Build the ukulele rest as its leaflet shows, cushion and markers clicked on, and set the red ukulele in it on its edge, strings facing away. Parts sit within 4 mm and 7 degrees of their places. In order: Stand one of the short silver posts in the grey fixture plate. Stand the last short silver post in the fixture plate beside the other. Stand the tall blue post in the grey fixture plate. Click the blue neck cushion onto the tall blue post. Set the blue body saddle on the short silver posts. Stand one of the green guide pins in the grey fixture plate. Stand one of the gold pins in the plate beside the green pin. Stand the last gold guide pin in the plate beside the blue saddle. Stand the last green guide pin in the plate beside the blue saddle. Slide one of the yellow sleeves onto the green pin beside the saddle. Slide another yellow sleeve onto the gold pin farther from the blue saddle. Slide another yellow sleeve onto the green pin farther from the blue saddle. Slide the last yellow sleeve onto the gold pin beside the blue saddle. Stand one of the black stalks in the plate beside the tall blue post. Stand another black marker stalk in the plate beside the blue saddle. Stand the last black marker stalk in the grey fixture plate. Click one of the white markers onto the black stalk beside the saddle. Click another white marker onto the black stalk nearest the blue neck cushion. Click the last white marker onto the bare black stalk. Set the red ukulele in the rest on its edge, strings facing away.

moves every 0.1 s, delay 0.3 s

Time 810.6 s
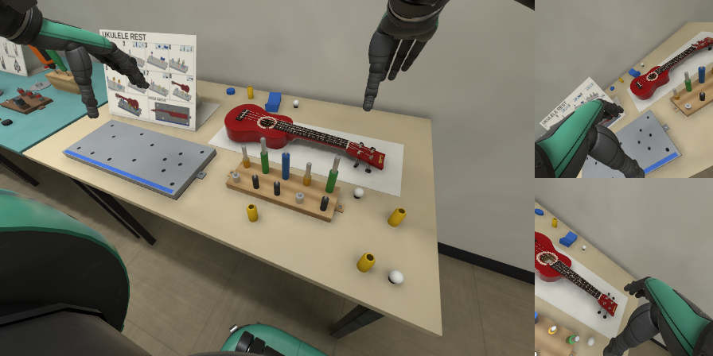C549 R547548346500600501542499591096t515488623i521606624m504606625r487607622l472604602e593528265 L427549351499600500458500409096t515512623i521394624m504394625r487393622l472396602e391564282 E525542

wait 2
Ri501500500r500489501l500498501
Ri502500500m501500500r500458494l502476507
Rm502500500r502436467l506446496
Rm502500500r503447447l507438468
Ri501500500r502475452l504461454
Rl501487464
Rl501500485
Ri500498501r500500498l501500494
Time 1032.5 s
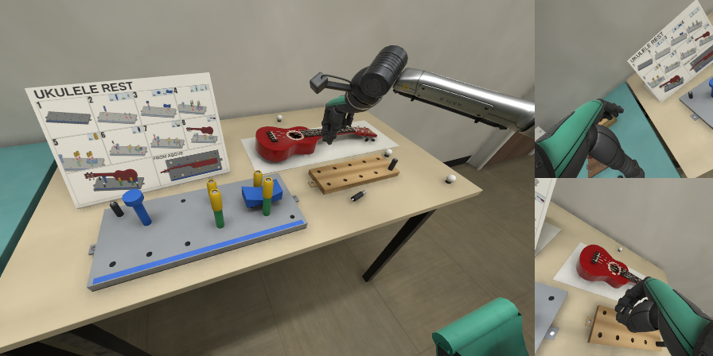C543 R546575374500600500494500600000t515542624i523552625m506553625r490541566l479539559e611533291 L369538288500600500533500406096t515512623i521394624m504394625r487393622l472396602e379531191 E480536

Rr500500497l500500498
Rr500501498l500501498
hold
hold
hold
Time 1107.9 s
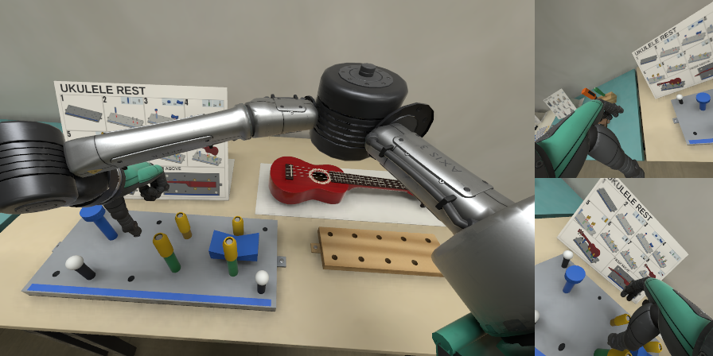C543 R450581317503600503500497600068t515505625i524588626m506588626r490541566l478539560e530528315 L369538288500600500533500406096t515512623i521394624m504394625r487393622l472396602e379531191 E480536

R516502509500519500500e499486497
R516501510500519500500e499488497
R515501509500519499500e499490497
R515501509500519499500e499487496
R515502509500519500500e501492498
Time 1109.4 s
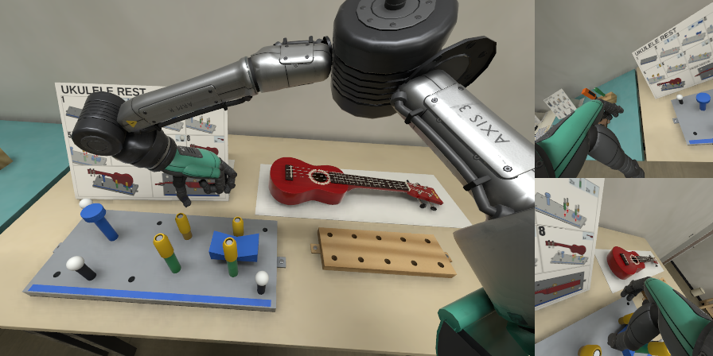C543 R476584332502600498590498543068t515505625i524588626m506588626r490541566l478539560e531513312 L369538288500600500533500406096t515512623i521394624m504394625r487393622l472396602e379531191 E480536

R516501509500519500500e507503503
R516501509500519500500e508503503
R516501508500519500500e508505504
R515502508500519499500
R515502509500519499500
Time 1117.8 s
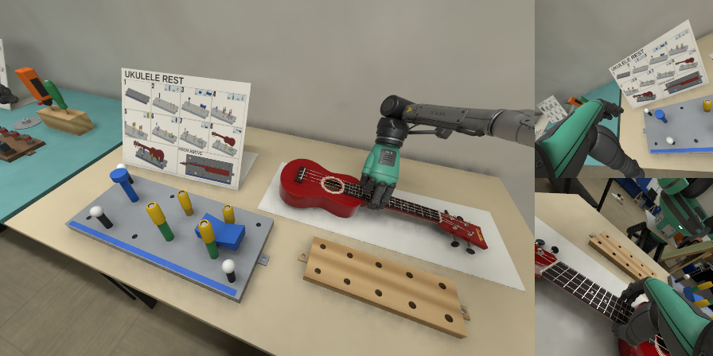C543 R575605344499600501461501408035t515522624i523571625m506572625r490541557l479541552e593533291 L396538328500600500500500400096t515512623i521394624m504394625r487393622l472396602e373531234 E500536

hold
R500492500
R500484500
R500478500500497500500
R500476499500494500500
R498479498500489500500
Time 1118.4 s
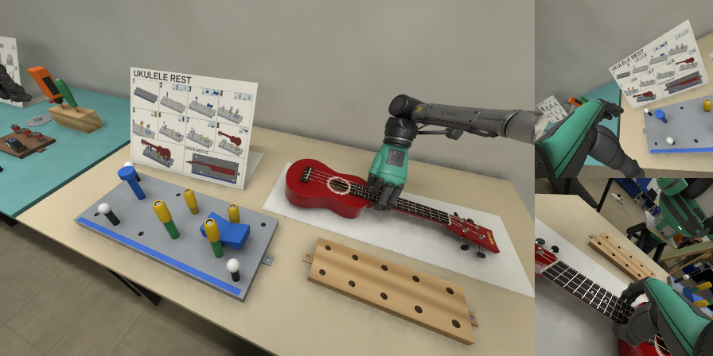C543 R576601344499600501461501408035t515522624i523571625m506572625r490542556l478542551e594532290 L397538329500600500499500400096t515512623i521394624m504394625r487393622l472396602e373531234 E500536

R498483498500485500500
R497486497500483500500
R496487497500483500500
R496488495500483500500
R495488495500483500500e497488500
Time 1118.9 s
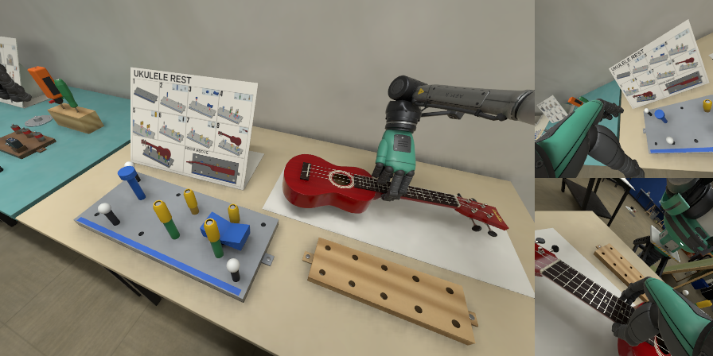C543 R575593343499600501481501402035t515522624i523571625m506572625r490542556l478542551e593527290 L397538329500600500499500400096t515512623i521394624m504394625r487393622l472396602e373531234 E500536

R495489494499483500500
R494490494499483500500
R493491494500483500500
R494491494500483500500
R494492493500483500500
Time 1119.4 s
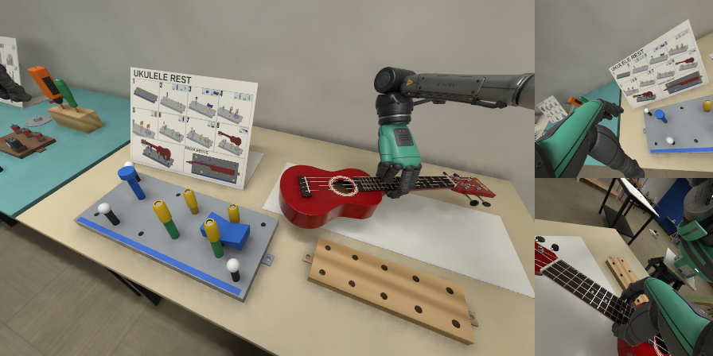C543 R572588340499600500514501401035t515522624i523571625m506572625r490542556l478542551e592522290 L397538329500600500499500400096t515512623i521394624m504394625r487393622l472396602e373531234 E500536

R493493494500484500500
R493493494500484500500
R494493493499483501500
R494493493499483501500
R493494493500483500500
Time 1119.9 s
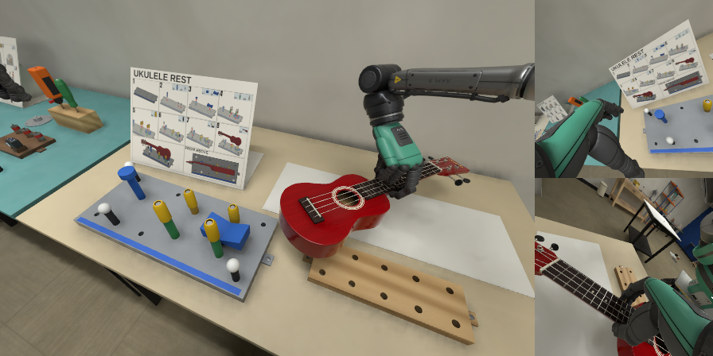C543 R568584337499600500547501412035t515522624i523571625m506572625r490542556l478542551e593518288 L397538329500600500499500400096t515512623i521394624m504394625r487393622l472396602e373531234 E500536

R493494493500483500500
R493494493500483500500e500491497
R493495493500484500500e501491496
R493495493500484500500e501493497
R494494494500483500500e502493496
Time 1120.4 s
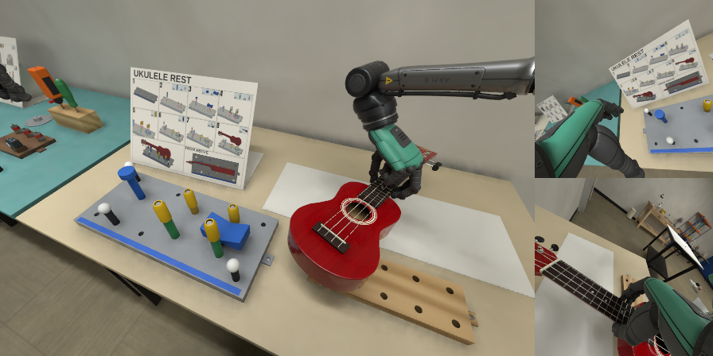C543 R565581333498600500571501429035t515522624i523571625m506572625r490542556l478542551e594514286 L397538329500600500499500400096t515512623i521394624m504394625r487393622l472396602e373531235 E500536

R494494493500483501500
R493495493500483501500
R493494494500483500500
R493494493500483500500
R493494492500483500500
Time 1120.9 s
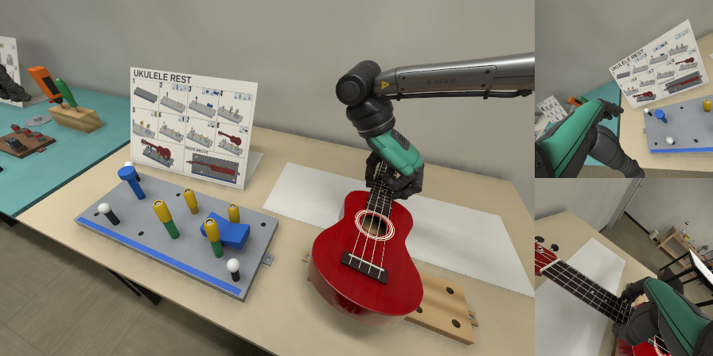C543 R561580330498600499589501455035t515522624i523571625m506572625r490542556l478542551e595511284 L397538329500600500499500400096t515512623i521394624m504394625r487393622l472396602e373531235 E500536

R493494493500484501500
R493495493500484502500
R494495493500484504500
R495494493500484505500
R495494494500485507500
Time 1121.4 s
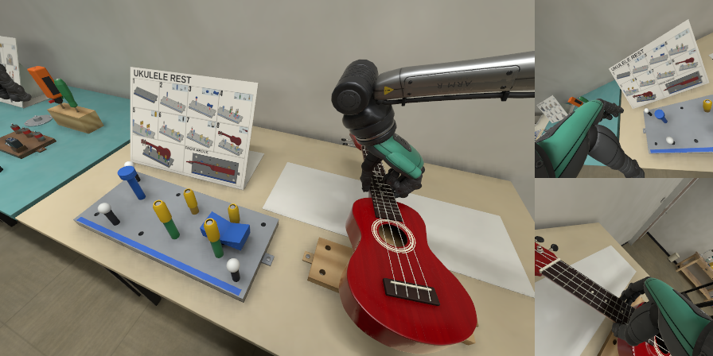C543 R557577326497600499599503489035t515522624i523571625m506572625r490542556l478542551e598508281 L397538329500600500499500400096t515512623i521394624m504394625r487393622l472396602e373531234 E500536

R495495494499485507500e513499488
R494495494499485507500e512498488
R494494494499485507500
R494494493498485507500
R494495493498484508500
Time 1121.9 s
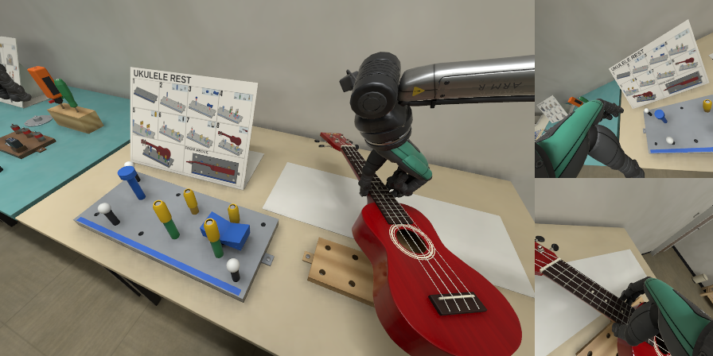C543 R554575323487599496598514515035t515522624i523571625m506572625r490542556l478542551e605508275 L397538329500600500499500400096t515512623i521394624m504394625r487393622l472396602e373531235 E500536

R494494494498485508500
R495494494497485507500
R494494494496485507500
R493494494496485507500
R493494495495485507500
